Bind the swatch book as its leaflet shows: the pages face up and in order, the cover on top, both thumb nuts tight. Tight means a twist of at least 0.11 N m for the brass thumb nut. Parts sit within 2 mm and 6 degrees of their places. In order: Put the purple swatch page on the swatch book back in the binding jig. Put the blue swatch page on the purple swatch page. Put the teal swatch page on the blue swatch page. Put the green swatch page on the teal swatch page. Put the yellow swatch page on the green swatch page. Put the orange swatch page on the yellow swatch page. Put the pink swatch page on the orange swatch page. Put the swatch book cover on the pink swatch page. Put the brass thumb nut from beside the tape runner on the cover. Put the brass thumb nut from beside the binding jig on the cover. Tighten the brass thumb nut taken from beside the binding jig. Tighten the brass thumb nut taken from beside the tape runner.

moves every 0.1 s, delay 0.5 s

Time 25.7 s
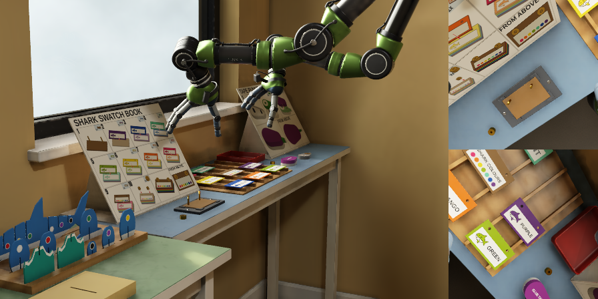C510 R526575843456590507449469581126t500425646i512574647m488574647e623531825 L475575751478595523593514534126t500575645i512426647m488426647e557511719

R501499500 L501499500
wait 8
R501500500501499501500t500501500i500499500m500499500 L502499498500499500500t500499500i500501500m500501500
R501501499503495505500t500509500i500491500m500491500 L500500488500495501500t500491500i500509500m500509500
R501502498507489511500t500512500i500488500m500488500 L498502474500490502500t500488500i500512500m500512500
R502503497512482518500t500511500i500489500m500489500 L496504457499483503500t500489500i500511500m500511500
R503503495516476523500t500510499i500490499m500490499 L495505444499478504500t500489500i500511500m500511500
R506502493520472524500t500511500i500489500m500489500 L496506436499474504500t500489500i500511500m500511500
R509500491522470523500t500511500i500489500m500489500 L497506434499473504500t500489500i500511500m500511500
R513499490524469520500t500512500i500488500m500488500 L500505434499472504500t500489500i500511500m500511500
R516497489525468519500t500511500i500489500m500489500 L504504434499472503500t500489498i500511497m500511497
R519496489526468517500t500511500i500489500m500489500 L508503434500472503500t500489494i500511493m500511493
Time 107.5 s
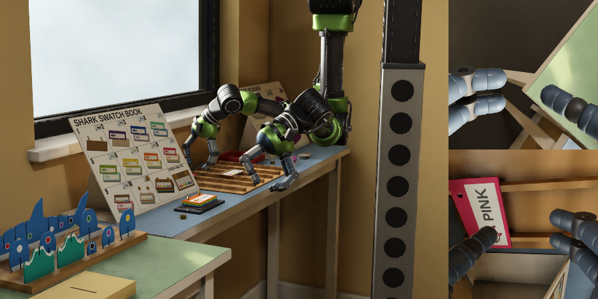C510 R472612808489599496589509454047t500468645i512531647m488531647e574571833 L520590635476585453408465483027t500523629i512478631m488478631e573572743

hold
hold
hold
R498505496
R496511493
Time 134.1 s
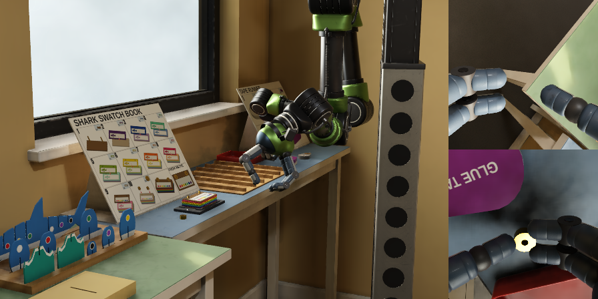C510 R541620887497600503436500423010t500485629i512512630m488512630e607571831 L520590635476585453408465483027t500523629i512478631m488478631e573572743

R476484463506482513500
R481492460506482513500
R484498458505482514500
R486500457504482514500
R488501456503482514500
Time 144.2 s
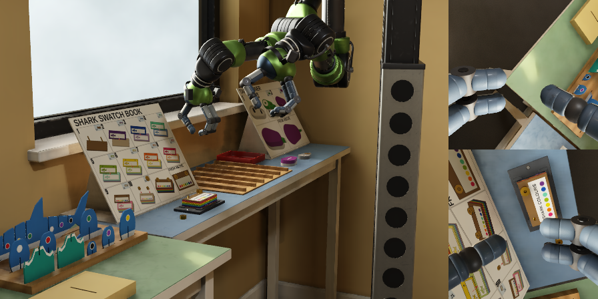C510 R479575741500600500575500434027t500478629i512521630m488522630e549504793 L520545635477585453408466483027t500523629i512478631m488478631e573528743

hold
hold
L502498501
R502498503500500501500 L500499502
R506498513499502502500 L493506505501503499500
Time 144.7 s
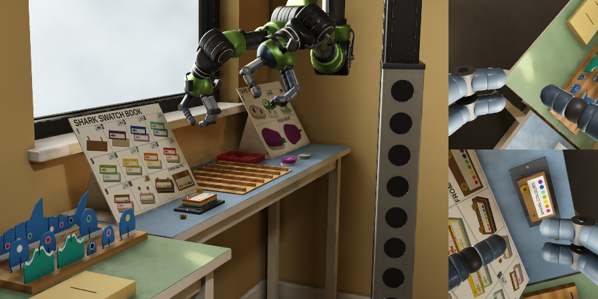C510 R479571741500600500575500434027t500478629i512521630m488522630e549499793 L519542635477585453408466483027t500523629i512478631m488478631e573523744

R511498526498505504500 L484515508503506498500
R517498543497508507500 L473526513505509497500
R521497555496510509500 L464534518506512496500
R525497562496511510500 L460539523507513495500
R526497565496512510500 L459540526507514495500
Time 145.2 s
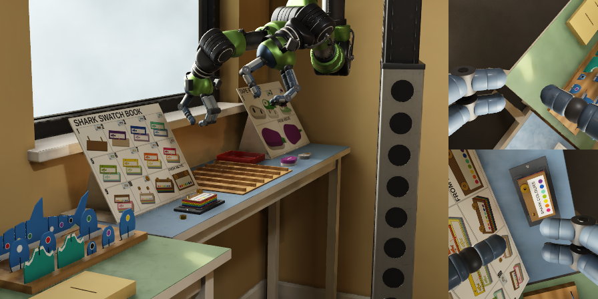C510 R479570742499600500575500434027t500478629i512521630m488522630e550500794 L519542635476586454407466484027t500523629i512478631m488478631e573523743

R526497565496513510500 L460540528507515495500
R525498565496513510500 L461540531507515495500
R525497565496513510500 L463539534507515494500
R525497565496512511500 L465539537507515494500
R526497565496512511500 L468538540506515494500
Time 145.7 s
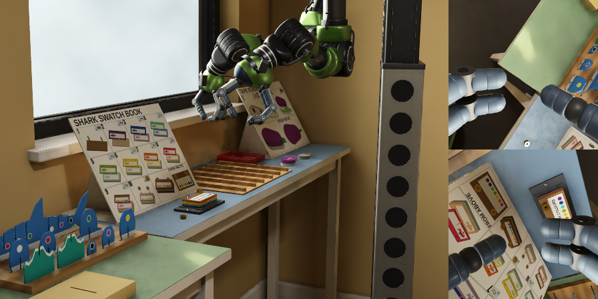C510 R488570765486599495564505423027t500478629i512521630m488522630e568517816 L503557643476591466404473498027t500523629i512478631m488478631e573523738

R526498565496512510500 L470537543506515494500
R526498565496513510500 L473537545506515493500
R525498564496513511500 L475536546505516493500
R525497563496512511500 L478536548505516492500
R525497561496512510500 L481535550505516492500
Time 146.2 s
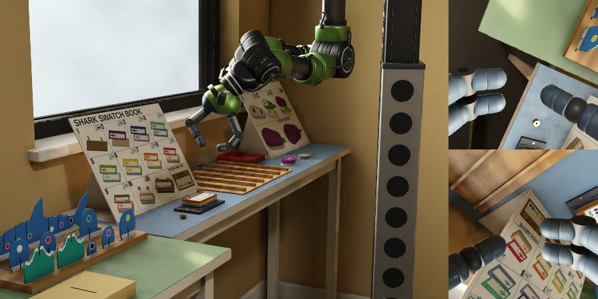C510 R498568794469595492547508412027t500478629i512521630m488522630e589523838 L486576658479596481403482518027t500523629i512478631m488478631e570523733

R522497553496510509500 L485535552505516492500
R517498541497508507500 L488535553504516492500
R510499525499505504500 L491536552504516492500
R505499511500503502500 L494537547504515492500
L496536534503511495500
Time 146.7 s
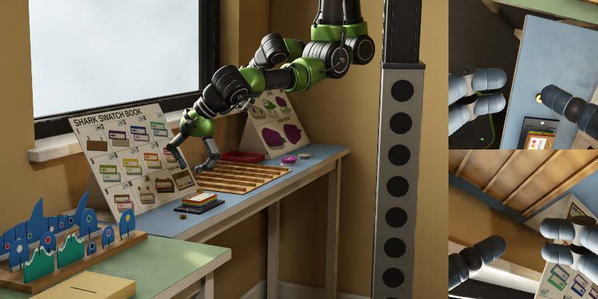C510 R509567822454588493528507404027t500478629i512521630m488522630e614520853 L475593680488599492409492540027t500523629i512478631m488478631e565523728

L499533520
L501524509
R501500500 L501515503
L501507500
L501502500500500500500
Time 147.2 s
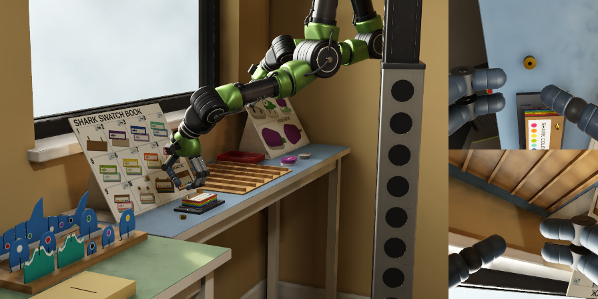C510 R513567833448585495520506402027t500478629i512521630m488522630e624516855 L471609701499600499420500559027t500523629i512478631m488478631e558523726

hold
hold
hold
hold
hold
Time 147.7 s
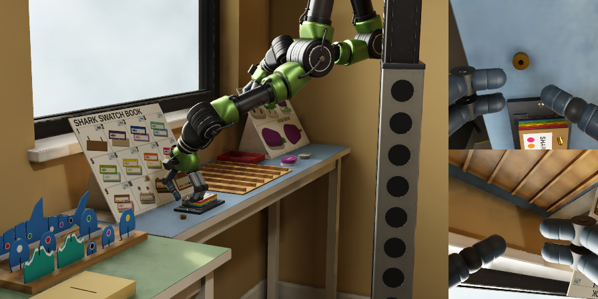C510 R513567833448585495520507402027t500478629i512521630m488522630e624516855 L471617703500600500420500561027t500523629i512478631m488478631e555522725

L502499500
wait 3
L501507498
L500516495
L500522494
L499522494
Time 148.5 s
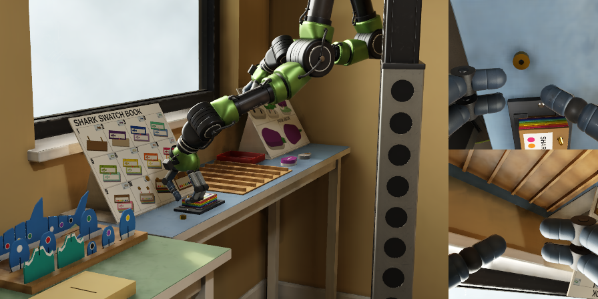C510 R513567833448585495520507402027t500478629i512521630m488522630e624516855 L471617703500600500421500561027t500523629i512478631m488478631e555522725

L500519496
L500514498
L501508500
hold
hold
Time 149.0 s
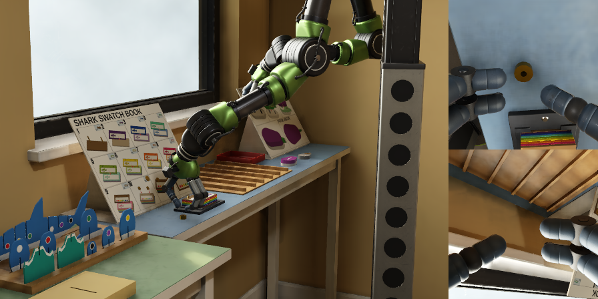C510 R513567833448585495520507402027t500478629i512521630m488522630e624516855 L471623702500600500421500561027t500523629i512478631m488478631e550521722

hold
L501500500t500501500
hold
L501501500
Lt500501501
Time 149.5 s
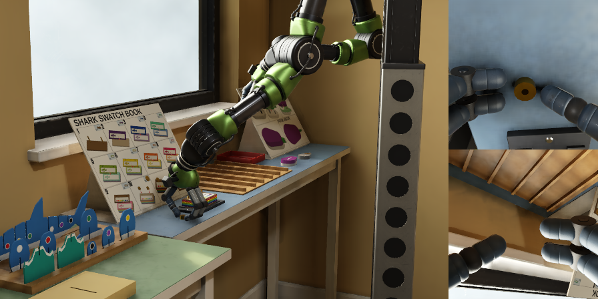C510 R513567833448585495520507402027t500478629i512521630m488522630e624516855 L470627701500600500421500561027t500523629i512478631m488478631e547520721

L501501500
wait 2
Lt500497501i500504500m500504500
Lt500496501i500505500m500505500
Li500505500m500505500
Lt500495500i500505500m500505500
Lt500495500i500505500m500505500
Li500505500m500505500
Lt500496501i500505500m500505500
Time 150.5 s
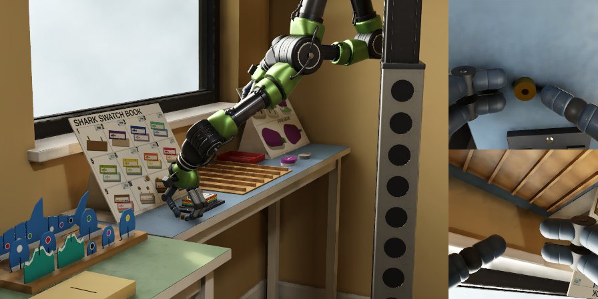C510 R513567833448585495520507402027t500478629i512521630m488522630e624516855 L470627701499600500421500561023t500521629i512481631m488481631e547520721

Lt500496501i500505500m500505500
Lt500501501i500500499m500505500
Lt500499500i500502499m500501500
Lt500498498i500503498m500502498
Lt500496498i500504498
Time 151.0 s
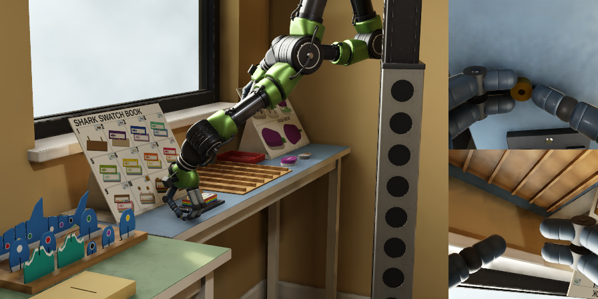C510 R513567833448585495520507402027t500478629i512521630m488522630e624516855 L470627701500600500421500561010t500515629i512487631m488488631e547520721

Lm500502498
hold
hold
L501493500500503501500
L502484501500507502500
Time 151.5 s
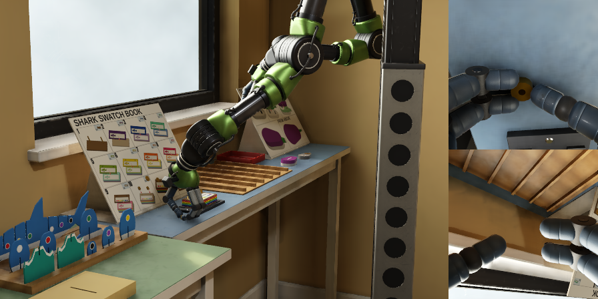C510 R513567833448585495520507402027t500478629i512521630m488522630e624516855 L470627701500600500421500561008t500514629i512488631m488490631e547520721

L502471506499513503500
L504465513498517504500
L506466520498520505500
L507473523497520505500
L507480522498521505500
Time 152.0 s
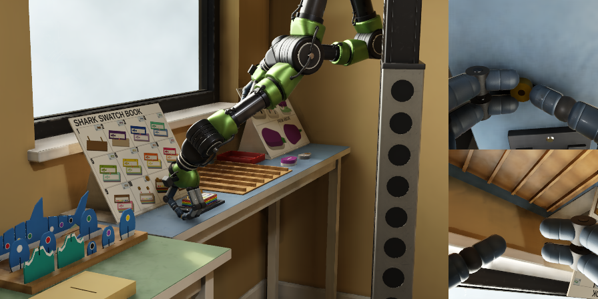C510 R513567833448585495520507402027t500478629i512521630m488522630e624516855 L470625701499600500423499563008t500514628i512488631m488489631e548521721

L506486520498521504500
L505490518498521503500
L505493518498520501500
L504495518499520499500
L504498519500520496500
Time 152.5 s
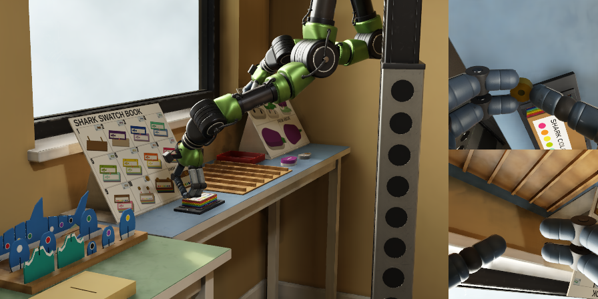C510 R513567833448585495520507402027t500478629i512521630m488522630e624516855 L472613709491600497444497583008t500514628i512488631m488489631e559523727

L504503518500521495500
L505507517500521494500
L504509516500520494500
L503510515500519495500
L503509513500516496500
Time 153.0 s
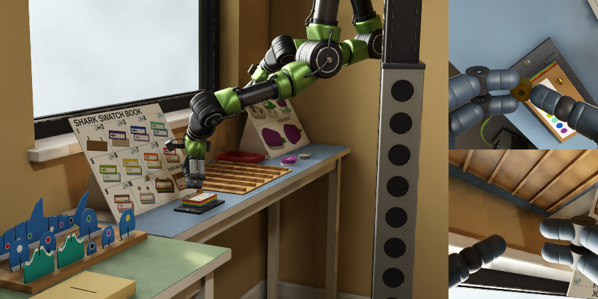C510 R513567833448585495520507402027t500478629i512521630m488522630e624516855 L474610717490599498473499596008t500514628i512488631m488489631e560523728

L503507510500512497500
L502504506500508498500
L502503504501505498500
hold
hold
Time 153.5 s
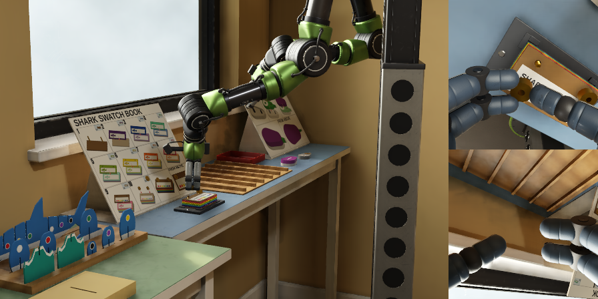C510 R513567833448585495520507402027t500478629i512521630m488522630e624516855 L476614724498600500503501600008t500514628i512488631m488489631e552522727

hold
hold
L496501501497500501500
L491504502494500502500
L490505502494500502500
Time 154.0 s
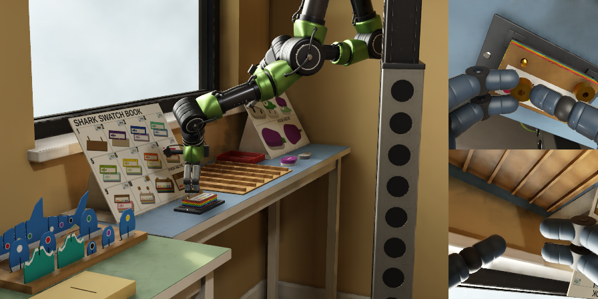C510 R513567833448585495520507402027t500478629i512521630m488522630e624516855 L476615726500600500511500599008t500514628i512488631m488489631e549521727

L493506501496500501500
L497505500
L499505500
L500504500
L501504500
hold
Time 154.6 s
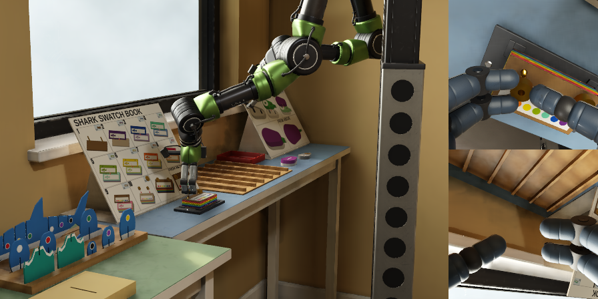C510 R513567833448585495520507402027t500478629i512521630m488522630e624516855 L473617727499600495511505599008t500514628i512488631m488489631e547521727

L501501500
hold
hold
Lt500498500i500503499
Lt500499500i500501500m500501500
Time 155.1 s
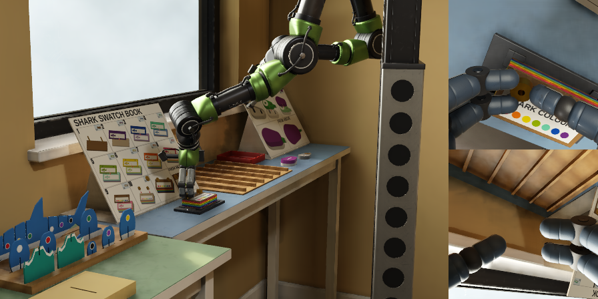C510 R513567833448585495520507402027t500478629i512521630m488522630e624516855 L472619726499600494511506599008t500514629i512488631m488489631e545520727

Lt500501500i500499500m500499500
Lt500502500i500498500m500498500
Lt500504500i500496500m500496500
Lt500505500i500495500m500495500
L501499500t500507500i500491500m500490500
Lt500508501i500493500m500492500
Lt500504501
Lt500503501
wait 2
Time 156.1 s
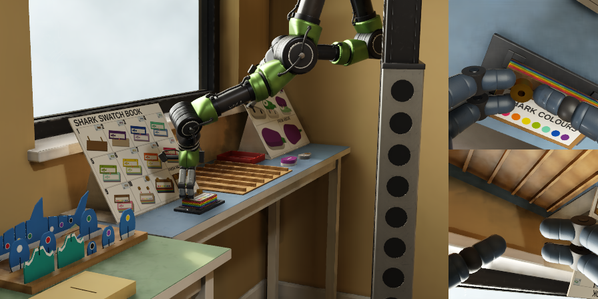C510 R513567833448585495520507402027t500478629i512521630m488522630e624516855 L472619726498600494511506599017t500518629i512484631m488485631e545520727

L501499500
L501498500
L501496500
L501490500
L502484500502500500500t500499500
L505476498503500499500
L507470496504500499500
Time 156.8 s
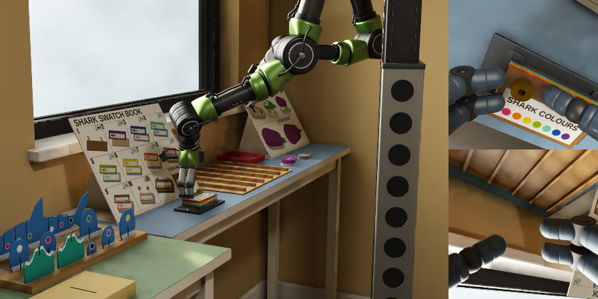C510 R513567833448585495520507402027t500478629i512521630m488522630e624516855 L472619726499600494511506599029t500524629i512478631m488478631e545520727

L509472495504500499500
L508477496504500499500
L506487497
hold
hold
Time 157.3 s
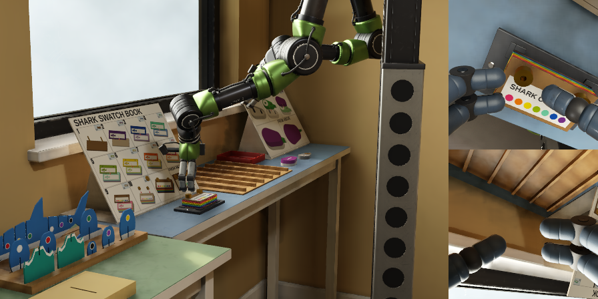C510 R513567833448585495520507402027t500478629i512521630m488522630e624516855 L474611726499600497511503599028t500523630i512478631m488478631e550521727

L501499500
hold
hold
Lt500506506i500494505m500494506
Lt500523515i500478514m500478515
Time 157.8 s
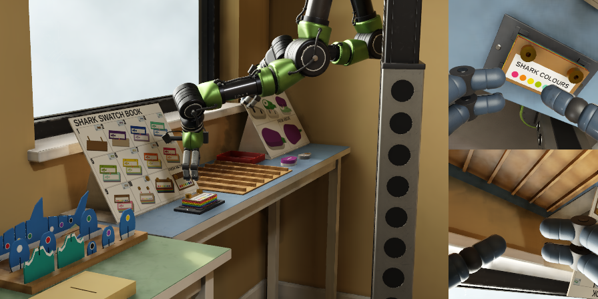C510 R513567833448585495520507402027t500478629i512521630m488522630e624516855 L476606725500600500511500599028t500523630i512478631m488478631e553522727

Lt500541516i500460516m500460516
Lt500541510i500456509m500456509
Li500469502m500469502
hold
Lt500507499i500495499m500494499
hold
Lt500498499i500504500m500504500
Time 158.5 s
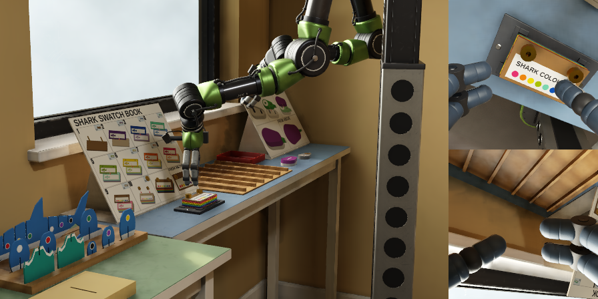C510 R513567833448585495520507402027t500478629i512521630m488522630e624516855 L476606725500600500511500599086t500553646i512449647m488450647e553522727

L501500500500497500500t500489500i500512500m500512500
L500500501500493500500t500489500i500512500m500512500
L500500501500488501500t500489500i500511500m500511500
L500500501500484501500t500490500i500511500m500511500
L500500501500482501500t500490500i500512500m500511500
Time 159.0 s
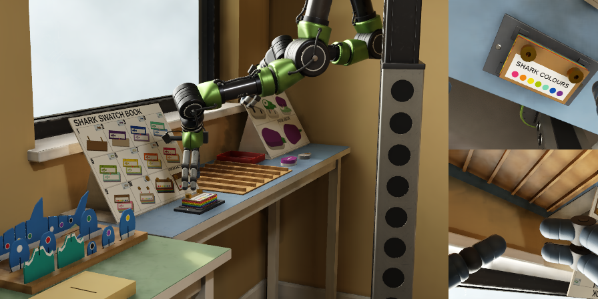C510 R513567833448585495520507402027t500478629i512521630m488522630e624516855 L476606725500600500511500599126t500575646i512427646m488426647e553522727

L500500501500481501500t500490500i500511500m500511500
L499500502500481501500t500490500i500511500m500511500
L500501502500481501500t500490500i500512500m500511500
L499500501500481501500t500490500i500512500m500511500
L500501501501481501500t500489500i500512500m500511500
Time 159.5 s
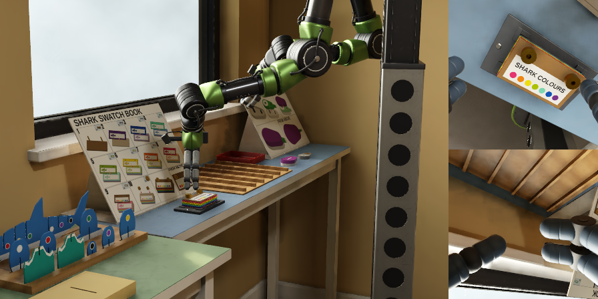C510 R513567833448585495520507402027t500478629i512521630m488522630e624516855 L475606725500600500495500600097t500558646i512444647m488444647e556522728

L500501501501481501500t500489500i500512500m500512500
L500501502500481501500t500488500i500512500m500512500
L499501502500481501500t500488500i500512500m500512500
L500501502500481501500t500489500i500506500m500506500
L499501501500481501500t500494500i500505500m500506500
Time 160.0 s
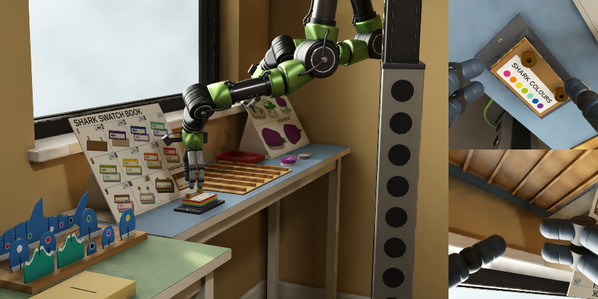C510 R513567833448585495520507402027t500478629i512521630m488522630e624516855 L475606726499600500466500594065t500543646i512461647m488460647e561523730

L499501501500481500500t500496499i500503499m500503499
L499502501500481500500t500493497i500506498m500507498
L499501501500481500500t500498500i500501500m500502500
L499501501500481500500
L499501501500481500500t500502501i500498501
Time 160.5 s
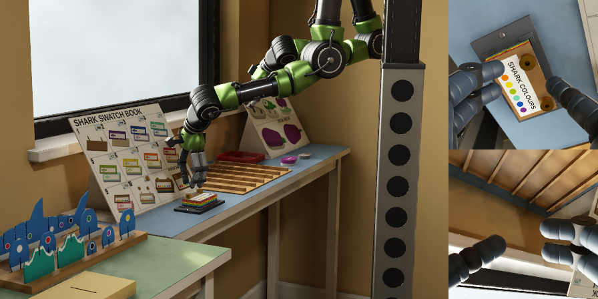C510 R513567833448585495520507402027t500478629i512521630m488522630e624516855 L474607726498600500440499580033t500526646i512476647m488475647e566523731

L500502501500481500500m500499500
L500502502500481500500
L500502501500481500500
L499502501500482500500
L499501501500485500500
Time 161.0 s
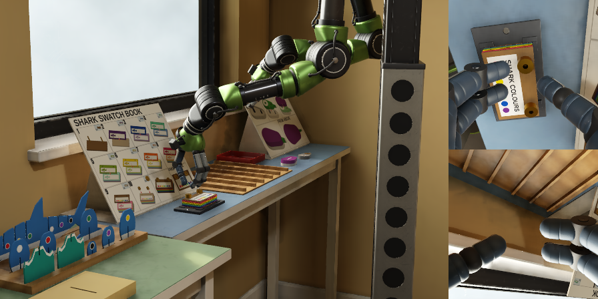C510 R513567833448585495520507402027t500478629i512521630m488522630e624516855 L473608727499600500419499559026t500522646i512479646m488479647e568523732

L500501501500488499500
L500501501500491500500
hold
L501500500500497500500
L501499500
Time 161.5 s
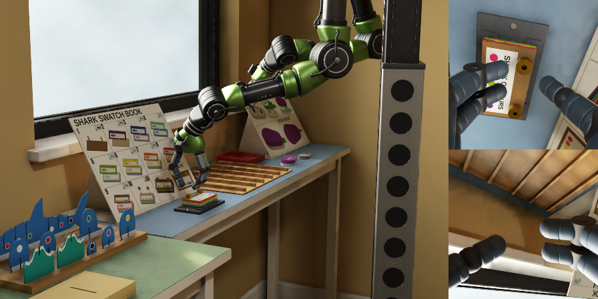C510 R513567833448585495520507402027t500478629i512521630m488522630e624516855 L473609727499600500406499533027t500523645i512479647m488478647e570523732

hold
hold
hold
L500507498
L499513496
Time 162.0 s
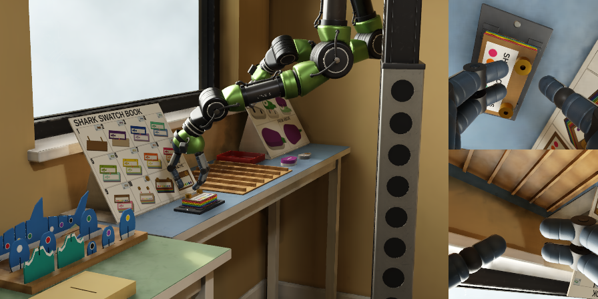C510 R513567833448585495520507402027t500478629i512521630m488522630e624516855 L472609728500600500403500523027t500523645i512479647m488478647e570523732

L499517496
L499516497
L501511499
hold
hold
hold
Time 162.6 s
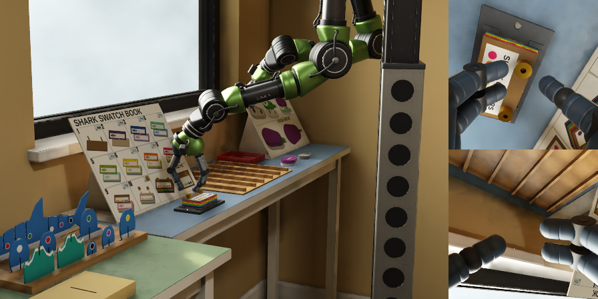C510 R513567833448585495520507402027t500478629i512521630m488522630e624516855 L472612727500600500403500523027t500523645i512479647m488478647e568523732

L501499500t500495500i500505500m500505500
hold
L500499500t500495500
Lt500495500i500505500m500505500
Lt500495500i500505500m500505500
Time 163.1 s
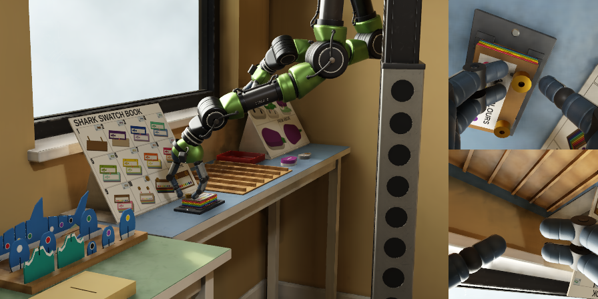C510 R513567833448585495520507402027t500478629i512521630m488522630e624516855 L472616726500600500403500523027t500523645i512479646m488478646e567523731

L501499500500502500500t500495500i500505500
L501499500500511500500t500495500i500505500m500505500
L502499500500522500500t500500499i500505500m500505500
L502499501500532500500i500502500m500505500
L501500501500540500500t500494498i500503499m500502499
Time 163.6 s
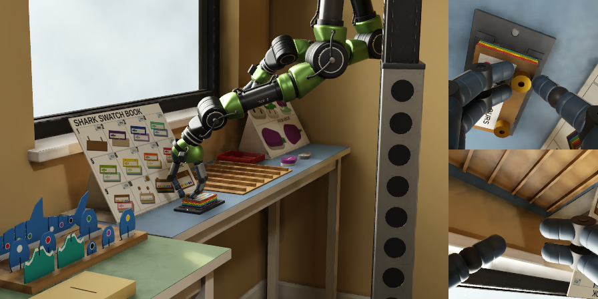C510 R513567833448585495520507402027t500478629i512521630m488522630e624516855 L472616726500600500403500523013t500515646i512485647m488485646e567523731

L501499501501547500500t500489496i500504497m500503498
L500499501501552501500t500485495i500507497m500505497
L501499500501557500500t500488495m500506497
L502499500501561500500t500489496i500508497m500507497
L502499500500563500500
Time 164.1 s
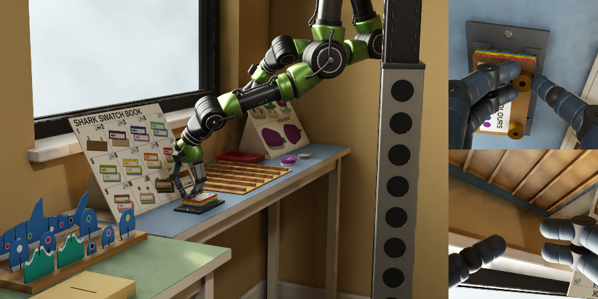C510 R513567833448585495520507402027t500478629i512521630m488522630e624516855 L472616727501600499416501555009t500515645i512489647m488489647e564523731

L502499499500564500500
L502499499500565499500
L502499499500565499500
L502499499500565499500
L502499499500564499500
